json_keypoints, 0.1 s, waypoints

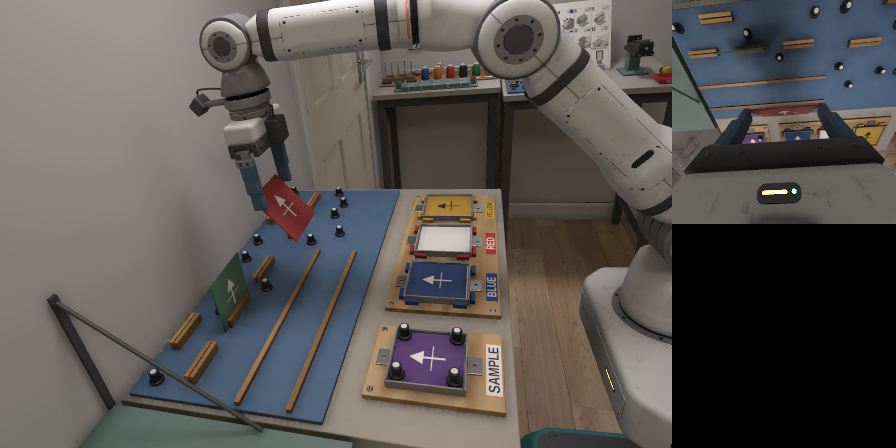R 685 46 212, -6 1 -100, -5 -100 0, 95. Base. Camera 403 676 506, 25 -84 -48, -97 -21 -13
{"arm": {"points": [692.2, 44.9, 331.8, 687.7, 103.5, 212.3, 681.4, -11.7, 211.8]}, "base": [0.0, 0.0, 0.000]}

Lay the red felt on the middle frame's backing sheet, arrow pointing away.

{"arm": {"points": [676.7, 9.8, 310.9, 650.7, 67.6, 194.4, 644.6, -45.1, 194.5]}, "base": [0.7, 0.0, 0.000]}
